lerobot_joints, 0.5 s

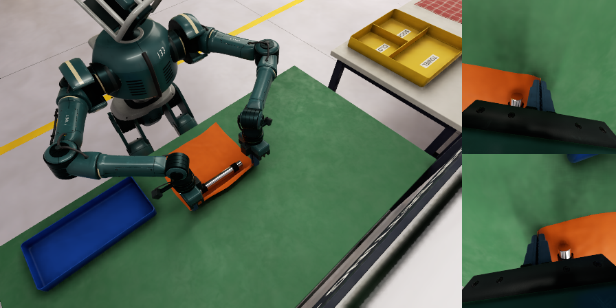R joints 95 29 -98 83 -92 80 -35, 552 -131 896, 15 0 -99, -99 1 -15, 2. L joints 93 31 -95 85 -94 83 -35, 546 140 894, 14 1 -99, 99 -1 14, 2. Torso joints 328. Base. Camera 944 -257 1755, -46 33 -82, 61 79 -2
{"right_j1.pos": 95.0, "right_j2.pos": 28.8, "right_j3.pos": -97.7, "right_j4.pos": 83.2, "right_j5.pos": -91.9, "right_j6.pos": 80.4, "right_j7.pos": -34.6, "right_grip.pos": 2, "left_j1.pos": 92.9, "left_j2.pos": 30.6, "left_j3.pos": -94.9, "left_j4.pos": 85.3, "left_j5.pos": -94.4, "left_j6.pos": 82.6, "left_j7.pos": -35.4, "left_grip.pos": 2, "t1.pos": 327.6, "forward.pos": 0.0, "left.pos": 0.0, "turn_left.pos": 0.0}

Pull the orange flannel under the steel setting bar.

{"right_j1.pos": 96.0, "right_j2.pos": 39.4, "right_j3.pos": -102.5, "right_j4.pos": 115.0, "right_j5.pos": -125.7, "right_j6.pos": 74.0, "right_j7.pos": -5.6, "right_grip.pos": 0, "left_j1.pos": 94.1, "left_j2.pos": 41.4, "left_j3.pos": -100.6, "left_j4.pos": 115.7, "left_j5.pos": -126.6, "left_j6.pos": 74.1, "left_j7.pos": -8.6, "left_grip.pos": 0, "t1.pos": 329.8, "forward.pos": -0.1, "left.pos": 0.0, "turn_left.pos": 0.0}
